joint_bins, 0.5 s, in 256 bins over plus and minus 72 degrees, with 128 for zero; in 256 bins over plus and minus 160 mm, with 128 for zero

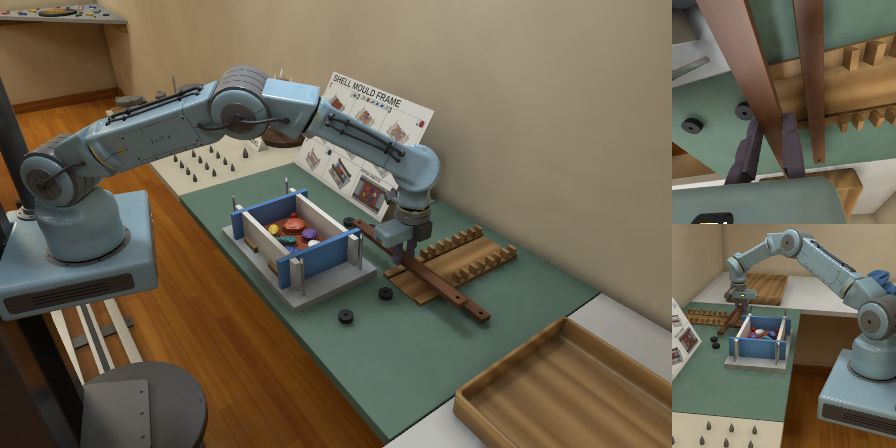R joints 30 63 12 57 -32 71 40, 678 -281 75, 0 0 -100, 98 22 0, 23. Torso joints 509. Base. Camera 265 -961 657, 29 78 -55, 94 -35 0

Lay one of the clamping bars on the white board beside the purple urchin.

121 97 132 178 132 106 153 0 129 128 128 128
